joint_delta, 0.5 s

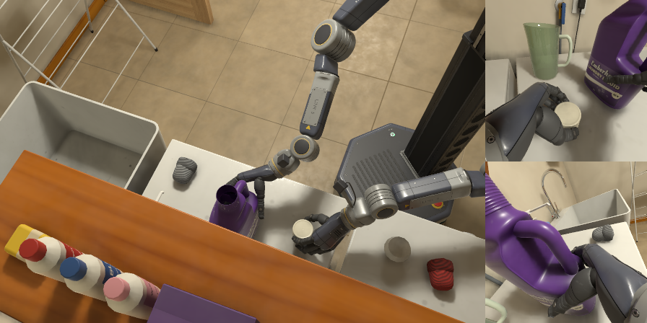R joints -17 53 -67 31 -29 -40 168, 708 111 89, 62 62 -48, 71 -71 0, 95, tips 15 -13 123, 21 96 125, 4 97 125, -12 96 121, -28 100 105. L joints 75 24 -89 83 10 -29 72, 574 221 36, 43 -51 -74, -80 -60 -5, 51, tips 16 -14 124, 21 -80 125, 4 -80 125, -13 -75 121, -28 -76 109. Torso joints 693. Camera 733 517 1214, -6 -43 -90, -92 37 -11

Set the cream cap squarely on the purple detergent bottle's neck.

R500501501500501501498485t500514504i500490501m500493500r500494500l500490504 L397444630657317266648486t502467492i499520497m500512498r500503499l500500500
